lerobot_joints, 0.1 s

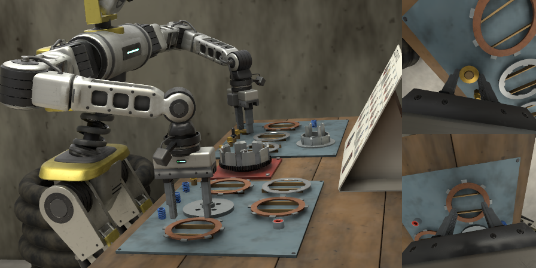R joints 100 82 -113 102 -91 77 -75, 380 -435 46, 0 0 -100, -100 -10 0, 56. L joints 107 93 -127 126 -102 75 -100, 292 378 20, 0 0 -100, 71 -70 0, 43. Torso joints 391. Base. Camera 801 -1585 471, -31 93 -22, 95 29 -10
{"right_j1.pos": 100.0, "right_j2.pos": 81.9, "right_j3.pos": -113.2, "right_j4.pos": 102.5, "right_j5.pos": -91.4, "right_j6.pos": 76.8, "right_j7.pos": -75.1, "right_grip.pos": 51, "left_j1.pos": 107.4, "left_j2.pos": 93.0, "left_j3.pos": -126.7, "left_j4.pos": 125.9, "left_j5.pos": -102.2, "left_j6.pos": 75.1, "left_j7.pos": -99.7, "left_grip.pos": 39, "t1.pos": 390.6, "forward.pos": 0.0, "left.pos": 0.0, "turn_left.pos": 0.0}

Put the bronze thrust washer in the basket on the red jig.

{"right_j1.pos": 100.0, "right_j2.pos": 81.9, "right_j3.pos": -113.2, "right_j4.pos": 102.5, "right_j5.pos": -91.4, "right_j6.pos": 76.8, "right_j7.pos": -75.1, "right_grip.pos": 51, "left_j1.pos": 107.8, "left_j2.pos": 93.4, "left_j3.pos": -125.9, "left_j4.pos": 126.3, "left_j5.pos": -101.7, "left_j6.pos": 76.2, "left_j7.pos": -99.8, "left_grip.pos": 37, "t1.pos": 390.6, "forward.pos": 0.0, "left.pos": 0.0, "turn_left.pos": 0.0}
